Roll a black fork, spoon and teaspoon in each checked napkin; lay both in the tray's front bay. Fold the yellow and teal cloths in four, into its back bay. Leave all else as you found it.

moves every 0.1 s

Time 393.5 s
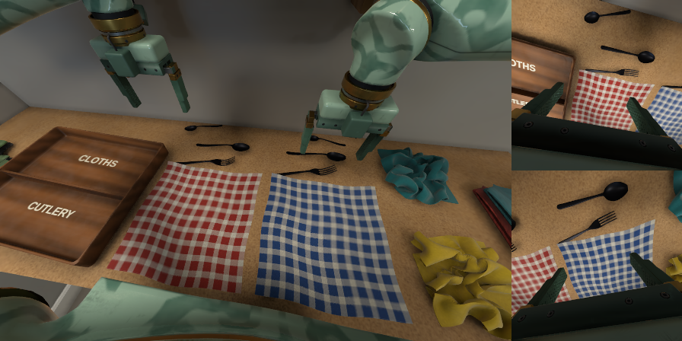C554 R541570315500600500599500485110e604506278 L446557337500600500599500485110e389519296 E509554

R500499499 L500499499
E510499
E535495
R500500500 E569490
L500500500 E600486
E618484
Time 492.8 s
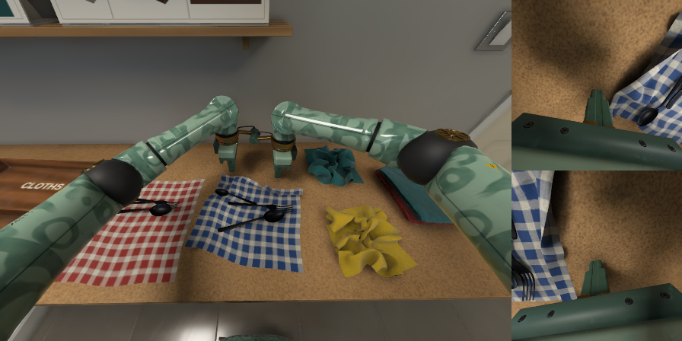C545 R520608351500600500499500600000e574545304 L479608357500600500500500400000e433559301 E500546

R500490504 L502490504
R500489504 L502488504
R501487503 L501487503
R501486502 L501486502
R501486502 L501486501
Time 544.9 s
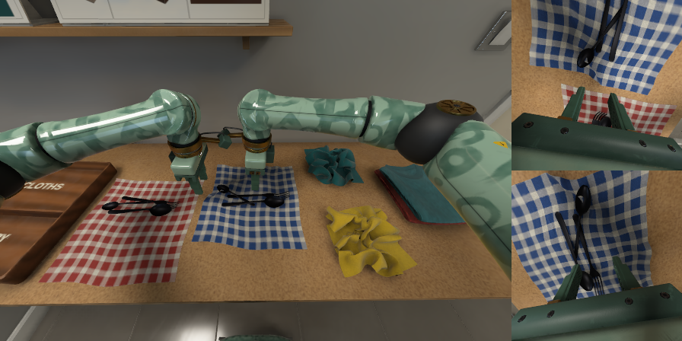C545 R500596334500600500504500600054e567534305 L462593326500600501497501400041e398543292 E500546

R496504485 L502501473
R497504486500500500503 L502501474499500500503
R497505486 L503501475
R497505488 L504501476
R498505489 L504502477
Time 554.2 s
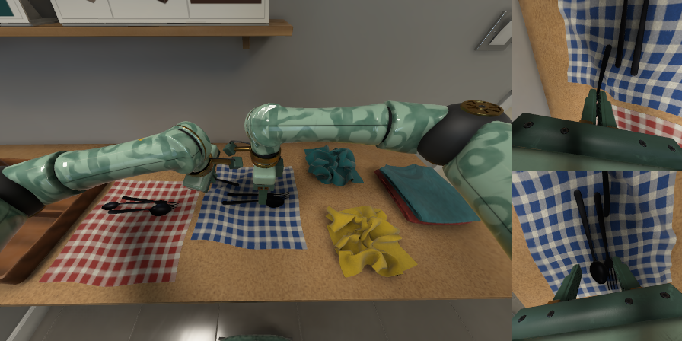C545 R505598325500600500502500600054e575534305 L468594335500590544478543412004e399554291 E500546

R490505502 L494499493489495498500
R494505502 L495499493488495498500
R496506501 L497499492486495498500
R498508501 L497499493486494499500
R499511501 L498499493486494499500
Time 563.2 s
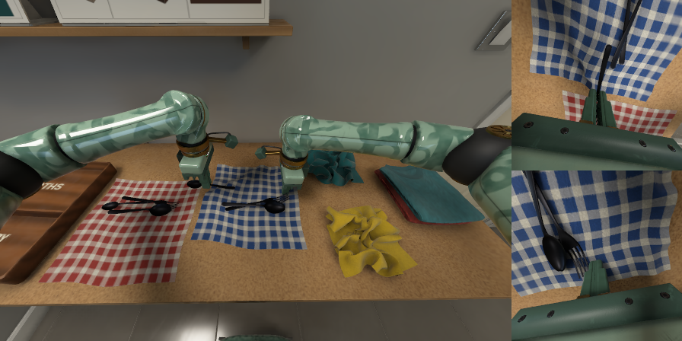C545 R524608333499600500500500600000e589541301 L465594329500600500497500400004e402545294 E500546

R500499493
R500499494
hold
hold
hold
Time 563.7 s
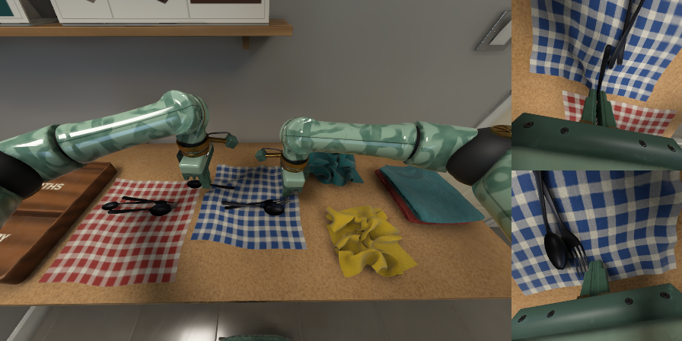C545 R524607331499600500500500600000e589541300 L465594329500600500497500400004e402545294 E500546

R500491501500500499500
R500483502500500499508
R499479500
R499481496500501500520
R498484487
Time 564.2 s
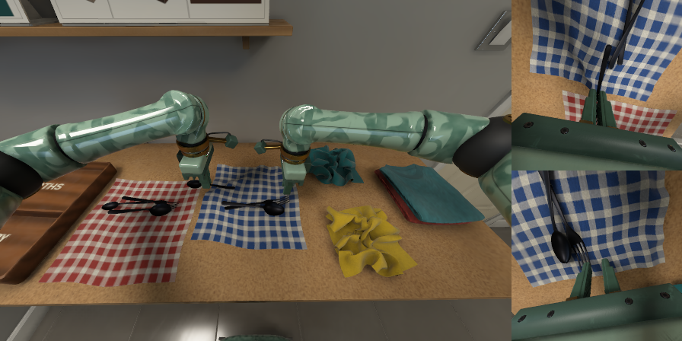C545 R524600331500600500500500600020e589536301 L465594329500600500497500400004e402545294 E500546

R496486477500501500511
R496490471
R496494470500501500503
R496497471
R496499472500500500504
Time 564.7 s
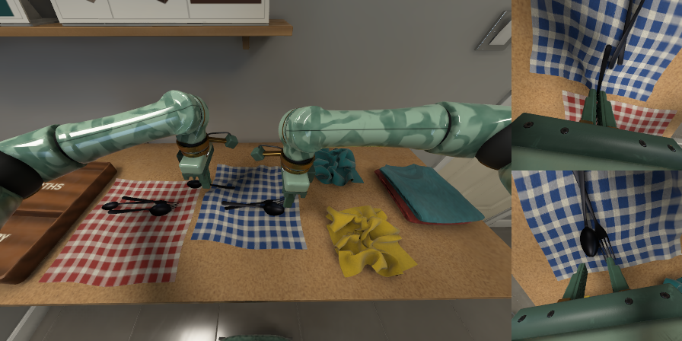C545 R522596317500600501502499600034e592531299 L465594329500600500497500400004e402545294 E500546

R496501472
R497503473499500500503
R497504474
R498505475
R498505477
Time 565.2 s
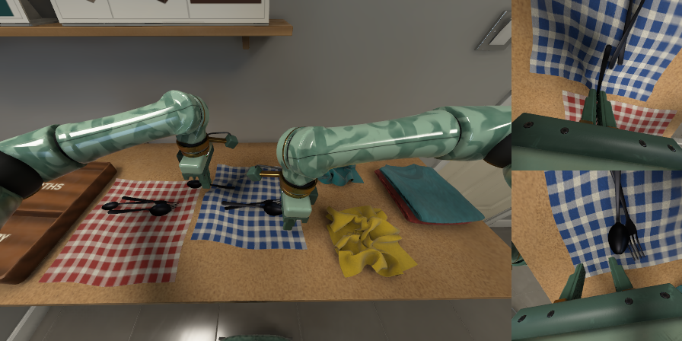C545 R520598304500600500502500600041e592530299 L465594329500600500497500400004e402545294 E500546

R498506480
R499504487
R500501495500500499503
hold
R500499500500500500500
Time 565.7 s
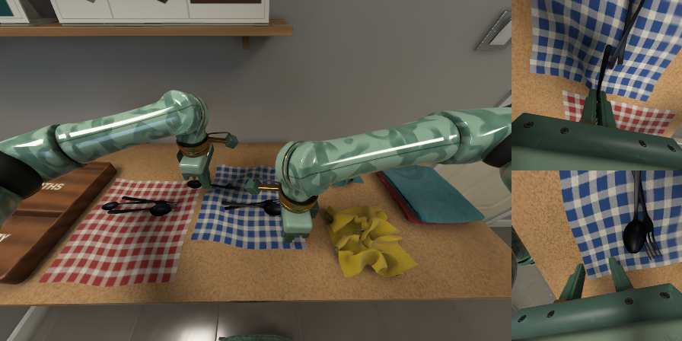C545 R520599298501600500502500600041e591531300 L465594329500600500497500400004e402545294 E500546

hold
hold
hold
hold
hold
L507500498
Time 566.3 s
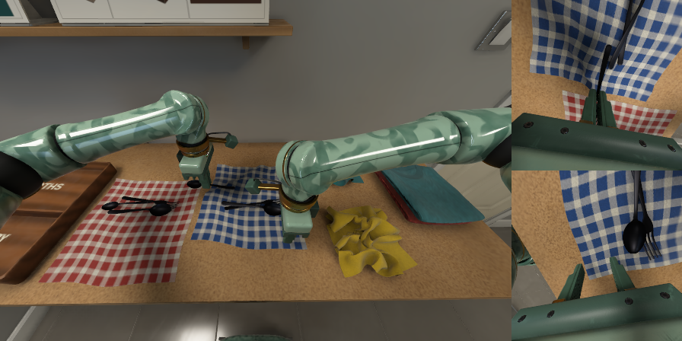C545 R520599298500600500502500600044e591531300 L465594329500600500497500400004e402545294 E500546

L513500497
R500500499 L517500497500501500500
L518501498
L518502498
L518502497
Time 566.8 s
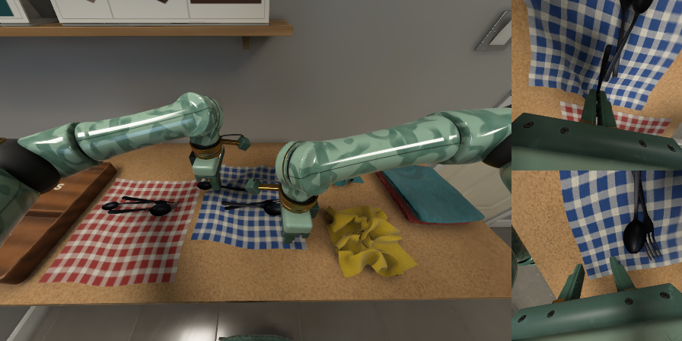C545 R520599298500600500502500600044e591531300 L474595328500600500496500400004e408545297 E500546

L518503497500501500500e514505505
L517504497e514507504
L515505497501501500500
L514505497
L512506497500501500500
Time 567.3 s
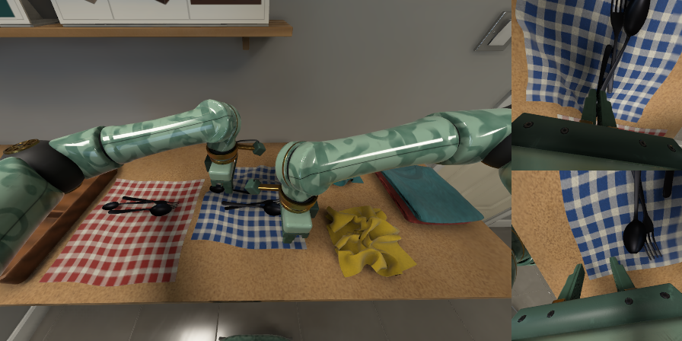C545 R520600298500600500502500600044e591531300 L482598326500600500494500400004e415548300 E500546

L511506498
L509507498
L507508498
L506510498500501499500
L505512499
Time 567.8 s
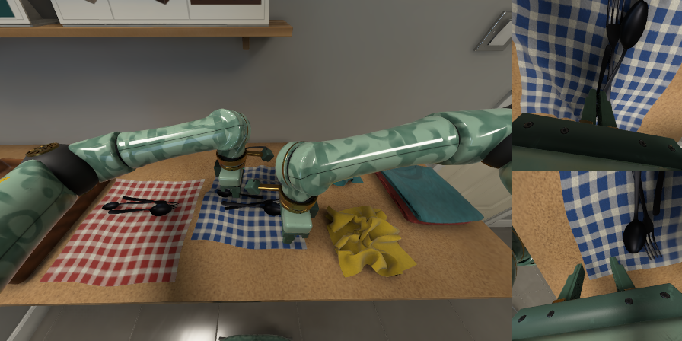C545 R520600298500600500502500600044e591531300 L487602326500600500493500400004e419551301 E500546

L503512499
L502511499
L501508498
hold
hold
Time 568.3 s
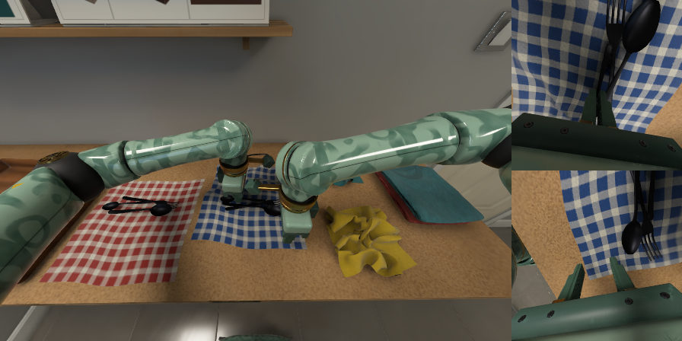C545 R520600298500600500502500600044e591531300 L488607325501600500493500400004e420554300 E500546

L500500499500500501510
L500500500500500501507
hold
hold
L500499499
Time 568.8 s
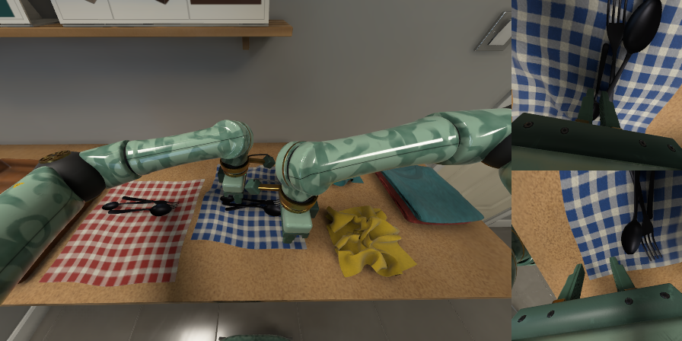C545 R520600298500600500502500600044e591531300 L488607325500600500493500400011e420554300 E500546

hold
hold
R500502499 L499491500
R499504499 L498483499500500500508
R499504499500499500500 L497481497
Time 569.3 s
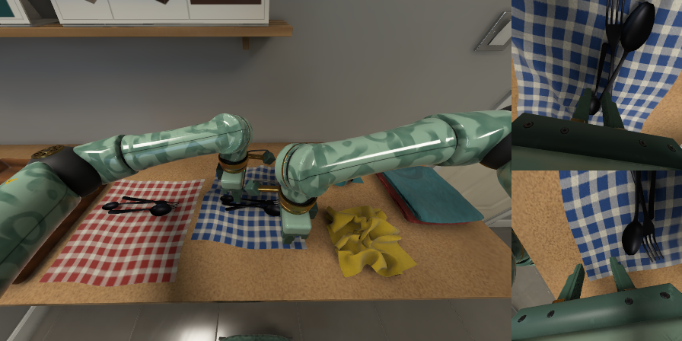C545 R519601298500600500502500600044e591532300 L487602325500600500493500400019e419551301 E500546

R499503499 L495485493500500500509
R500503499 L491489486
R500503499 L488491479500499500510
R499502499 L487493474
R499502499 L487495472500500500503
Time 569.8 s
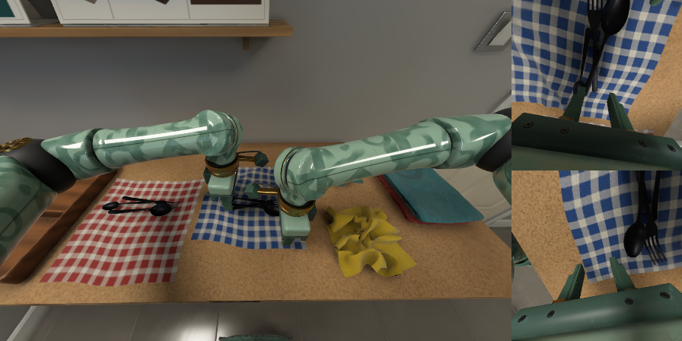C545 R519602298500600500501500600044e590533300 L482597316500600500494500400041e413547299 E500546

R499503499 L488499474
R499503499 L489504476499501500500e487505494
R499502499500499501500 L491509479499501500500
R499502499 L493512481
R500502499500499500500 L494514483500501500500
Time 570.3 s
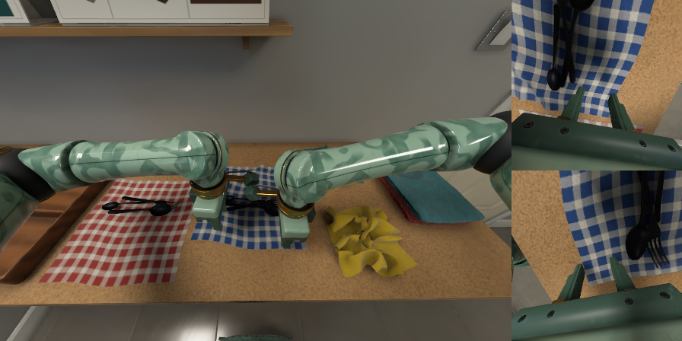C545 R519603298500600500500500600044e590534300 L478600305500600500493500400041e406548296 E500546

R500502499 L495514485500501500503
R499501499 L496510491
hold
R500500499
hold
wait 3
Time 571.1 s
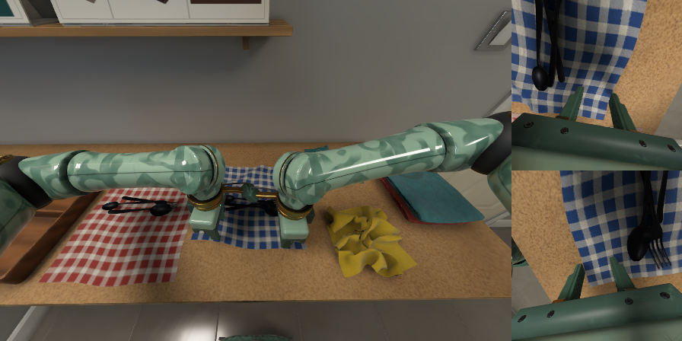C545 R519604298500600500500500600044e590535300 L476604302500600500492500400044e404551294 E500546

R500502500 L500502500
R500505500 L500505500
R500506500 L500506500
R500506500 L500506500
R500506500 L500506499500500501500
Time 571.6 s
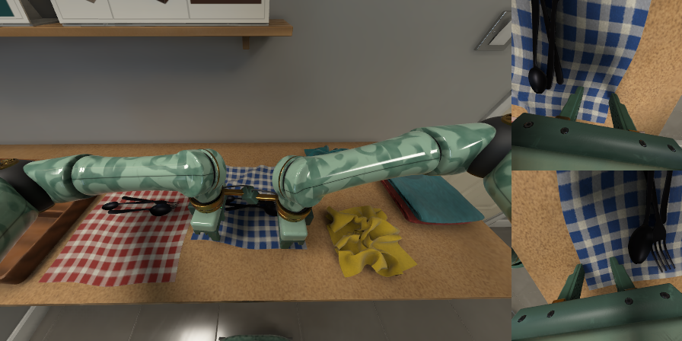C545 R519607298500600500500500600044e590536300 L476607302500600500492500400044e404553294 E500546

R500505500 L500505499
R501503500
L500501500
hold
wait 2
R500501499 L500500499
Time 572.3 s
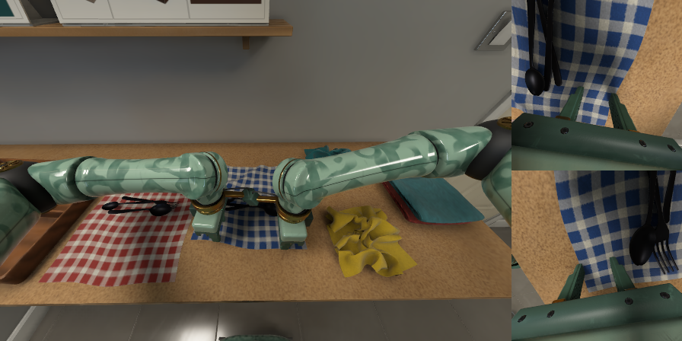C545 R519608298500600500500500600044e590538300 L476608302499600500492500400044e404554294 E500546

R500502499 L500501499
R499503499 L500503499
R499502500500500500495 L500503500500500500495
R500503500 L500503500
R500503501500500500497 L500503501500500500497
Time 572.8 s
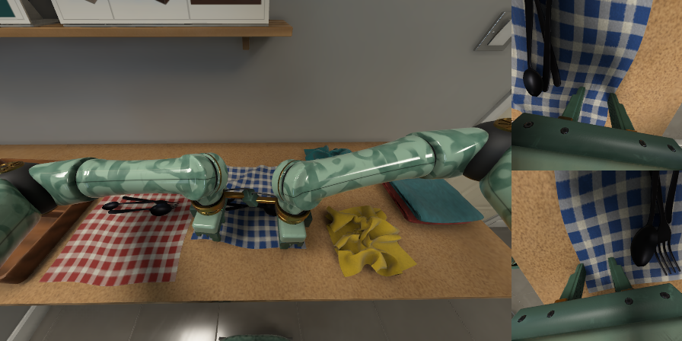C545 R519609298500600500500500600040e589538301 L476609302500600500492500400040e404555294 E500546

L500503501
R500503501500500500495 L500503501500500500495
L500502501
R500503501500500500495 L500502501500500500495
hold
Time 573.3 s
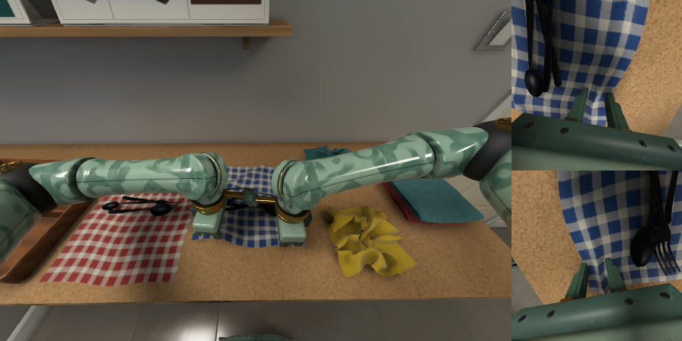C545 R519609298500600500499500600029e589538301 L476609302500600500492500400030e404555294 E500546

R500502501500500501495 L500502501500500500495
R500502502 L500502502
R500502502500500500497 L499503502500500500497
R500503501500500500490
R500503501500500500497 L499502501501500500496
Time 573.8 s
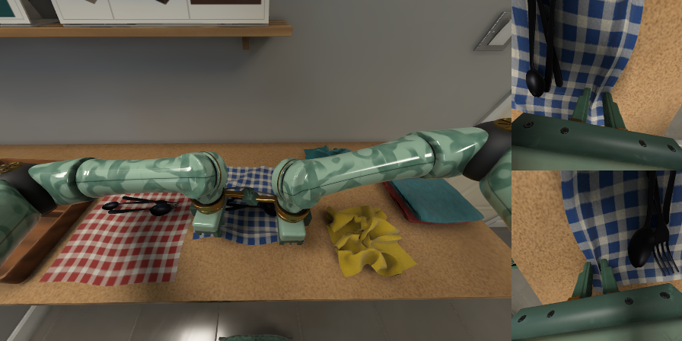C545 R519609299500600500499500600015e589538301 L476609302500600499492499400022e404555294 E500546

hold
hold
L500503501
R500502500500500500495 L500503502500500501495
hold
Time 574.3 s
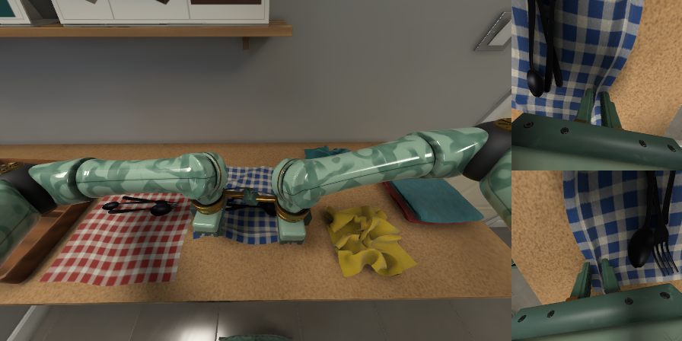C545 R519609299500600500499500600019e589538301 L476609302500600500492500400014e404555294 E500546

R500503501 L499502502
L499502502
R501503501500501500496 L499502502500500500496
hold
R500503501500500500497 L500503502501500500497
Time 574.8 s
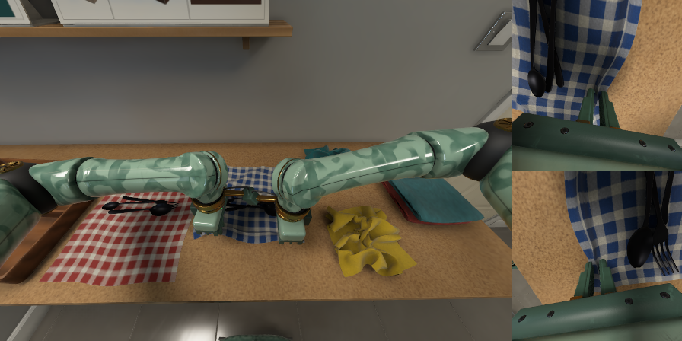C545 R519609299500600500500500600011e589538301 L476609303500600499492499400010e404555294 E500546

hold
R500503501500500500497 L499503501500500500497
L499502502
R501503501
L500503502
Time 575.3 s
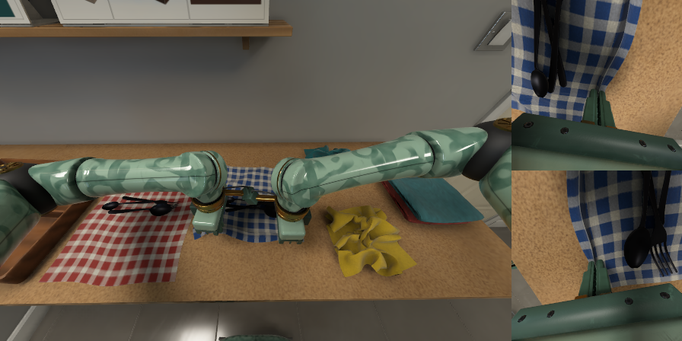C545 R519609299500600500500500600002e589538301 L476609303500600499492499400002e404555294 E500546

R500502502500500500497
R500503502 L499503502501500501505
L499502502
R501503501500500500505
hold
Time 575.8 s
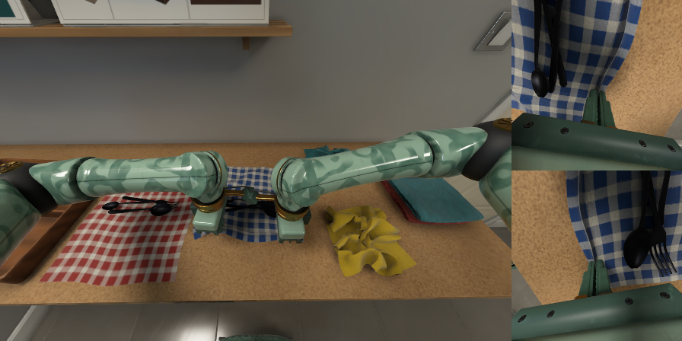C545 R519609299500600499500501600002e589538301 L476609303500600500492500400002e404555294 E500546

hold
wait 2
R501498501 L500498501499500500500
R501493501499501500500 L500493502
R500488501 L500488502498499500500
R500486501498501500500 L500486501
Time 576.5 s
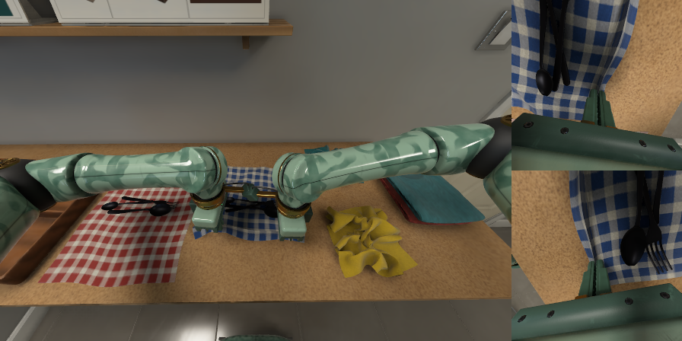C545 R519607299500600499500501600002e590536300 L476607303500600499492499400002e404552294 E500546

R500487502 L500487502498499500500
R500488503497501500500 L500489503498499500500
R500489504496501500500 L500489504496500501500
R501490506495501500500 L501490505495500501500
R501490508495500500500 L501490508494500500500
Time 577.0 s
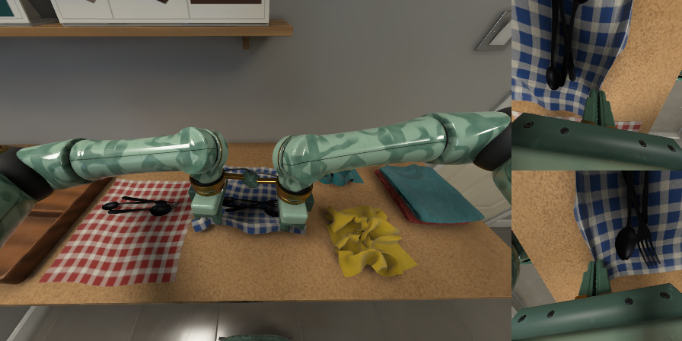C545 R519601301500600493502507600002e590532300 L476601305499600493493493400002e406547296 E500546

R501490510494500500500 L500490510494500500500
R500491513493501500500 L500490512494500500500
R500493514493501500500 L501492513493500500500
R500496514493501500500 L501495514493500500500
R501498514492501500500 L501498513492499500500
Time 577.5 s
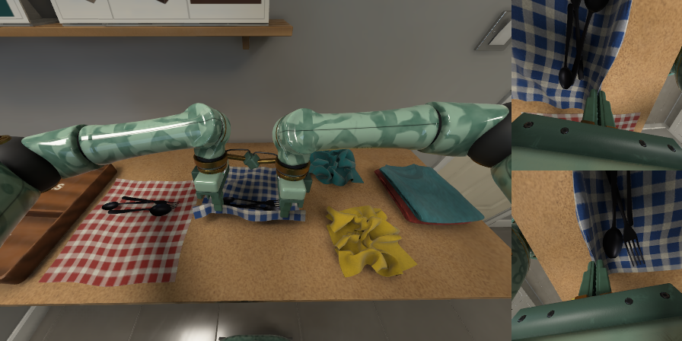C545 R519596308500598480503520598002e588531301 L476596312500598480493480402002e409544298 E500546

R501499514492501500500 L501500513492499500500
R501500514492500500500 L501501513492499500500
R500501514492500500500 L501501512492500500500
R501502514491501500500 L500502512491499500500
R501502513491501499500 L500503512491499500500
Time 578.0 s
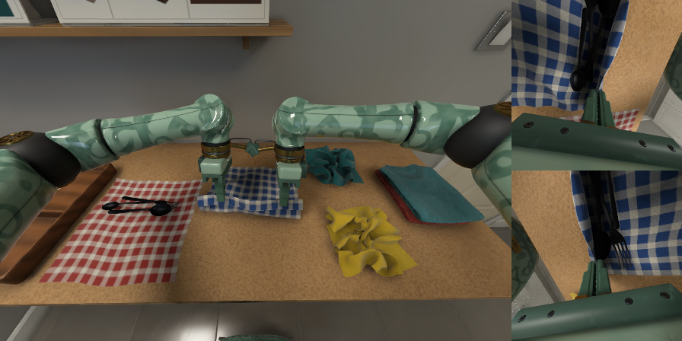C545 R519596315500594466504533594002e583534302 L477597318500594466494466406002e415544300 E500546

R501503513492501499500 L501503512492499500500
R500503512493500500500 L501503511493500500500
R501503511493500500500 L501503510493500500500
R501504510493500500500 L500504509493500500500
R500506509493500500500 L500506508493500501500
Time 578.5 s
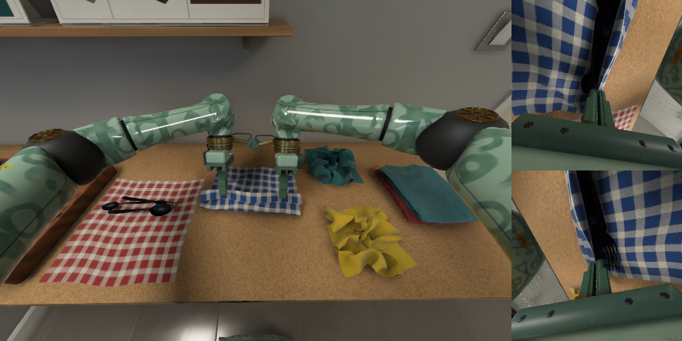C545 R520598322500588452505548587002e576537304 L477599325500587451495451413002e424545303 E500546

R500507509494500500500 L500507508494500501500
R500507508494500500500e484512502 L501507507495500500500
R500506507495500500500e485521502 L501507506495500500500
R500506506495500499500e487527499 L500506505495500500500
R501505504e492519498 L500504503
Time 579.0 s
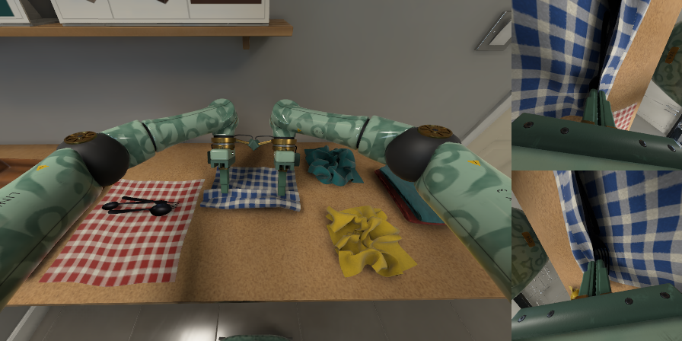C545 R520602327500582442505558582002e568545305 L477603329500582442495442419002e433547304 E500546

hold
hold
L500499499
hold
hold
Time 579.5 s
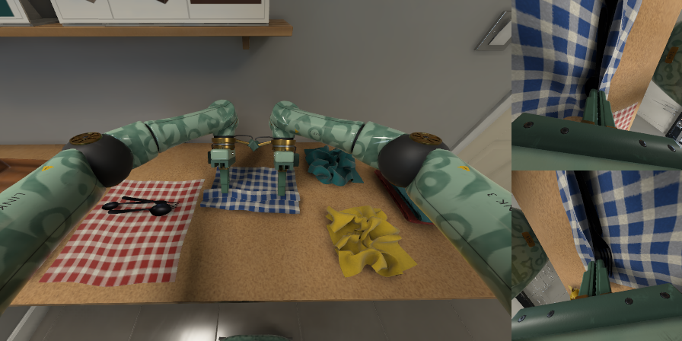C545 R520603327500581442505558581002e567547305 L477603329500581442495442419002e434547304 E500546

hold
R500499502 L500500502499500500500e505505500
R500500506499500501500e493506500 L500500505e509507500
R500501508e490508499 L501501506e510506500
R500501507e489507499 L500501506e510504499
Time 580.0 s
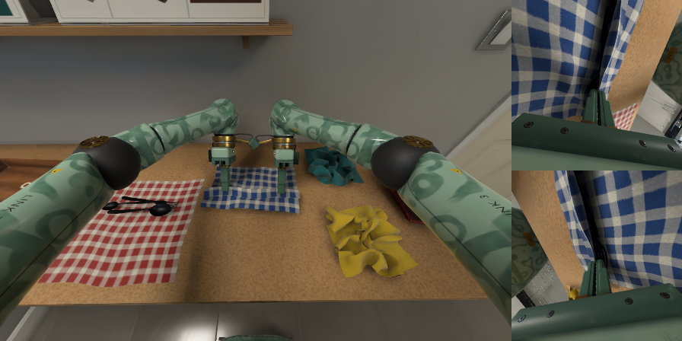C545 R520603329500581441505559581002e564549305 L477603331500581441495441419002e436549304 E500546

R500500507e489504499 L500501506e510503499
R500501506e489504499 L500501505e510503500
R500501504 L500500503
hold
hold
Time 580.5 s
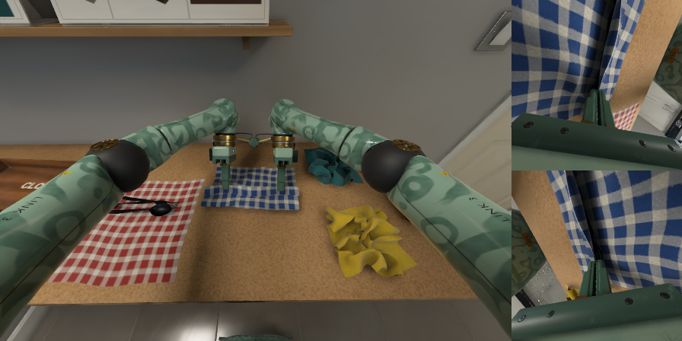C545 R520603332500581441505559581002e560551304 L477604333500581441495441419002e440550304 E500546

hold
R500500500500500500512 L500500500500500500512
hold
hold
hold
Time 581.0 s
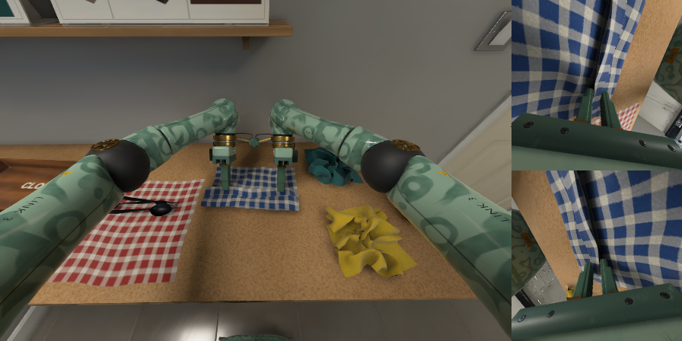C545 R520603332500581441505559581014e560551305 L477604333500581441495441419014e440550304 E500546

hold
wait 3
R500494505502499501504 L500493504502498501504
R500489509505497502510 L500487509505497502510
R498486509508497502500 L501484508508496501500
R496487505510499503508 L502486504510496499508
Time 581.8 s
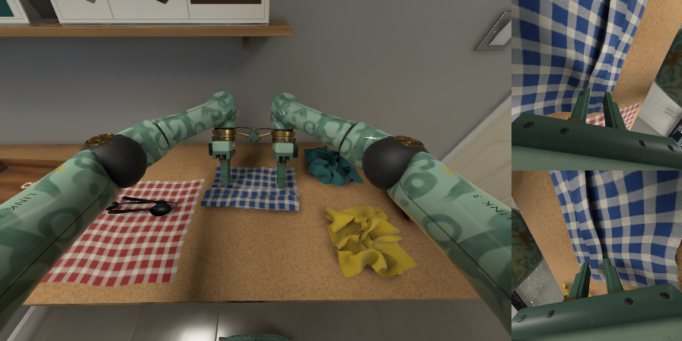C545 R519600335500584446501554584024e561548305 L477600336501584446499446416024e439548304 E500546

R493488500513500504500 L503488500512497498500
R492489496515501504510 L504489496514498496510
R490491492516502505500 L506491491516498495500
R487492490516503505508 L506493489516498495508
R486495489515502506500 L506497488515498494500
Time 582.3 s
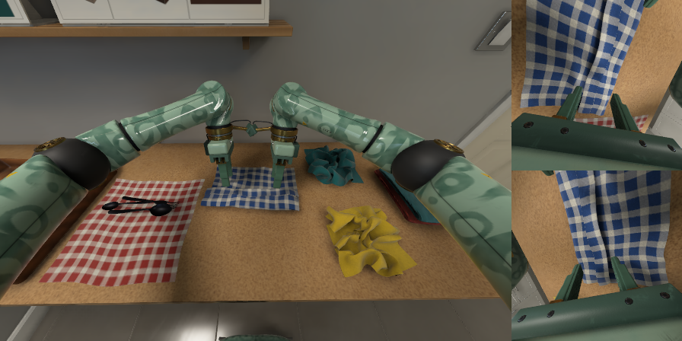C545 R515596333493594467500533595050e575550303 L479596334507594468500467405050e422549302 E500546

R485498488515501506506 L506499489514499494506
R485500487514501506500 L506501488514499494500
R485500486513501506506 L506500487513500494506
R486501487511501505500 L506501487511500495500
R487501488509500504500 L505502489509500496500
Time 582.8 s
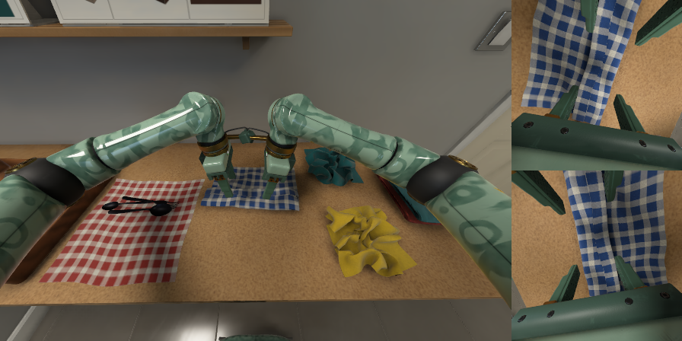C545 R507595327482598495500505600062e582556301 L483595328519598495500495400062e410555297 E500546

R492501492506500503500 L503501493506500497500
L501500497
hold
hold
hold
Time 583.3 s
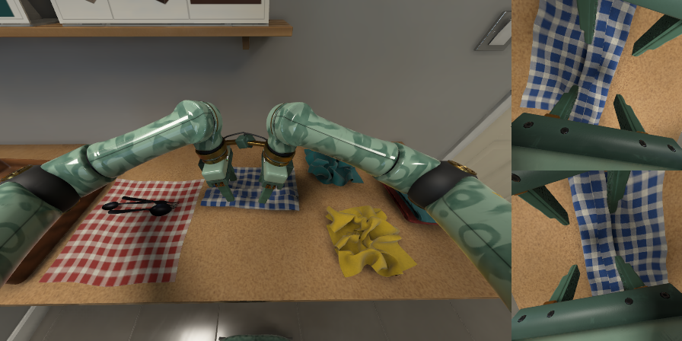C545 R505596325479598500500500600062e583558300 L484596326521598500500500400062e408557295 E500546

R496500499500500498497 L494498499500500501495
R494501498500501496495 L488497499500501502500
R492502498501501495497 L483497499500501503500e491499496
R492504498501502495495 L481497499500501503495
R491505498501502495500 L480497499500501503500
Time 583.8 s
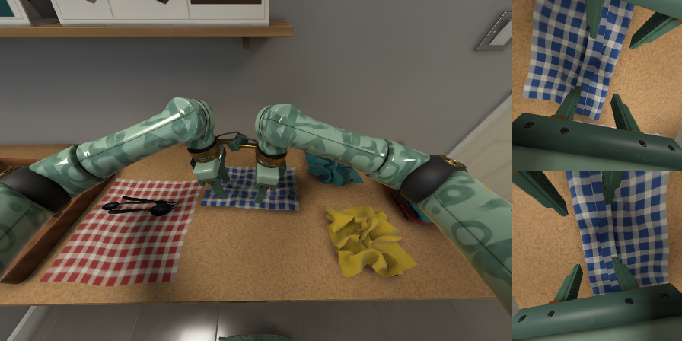C545 R502597324485599501502499600052e578556302 L477595326518598500499500400052e405556294 E500546

R491506497501501494500 L479497499500502503495
R492506498502501494500e484500503 L479498499500502503500
R492507497501501495497 L479498500500501503495
R493509498501502495500 L480499500500500503500
R494510498501502495500 L481499500500500504500
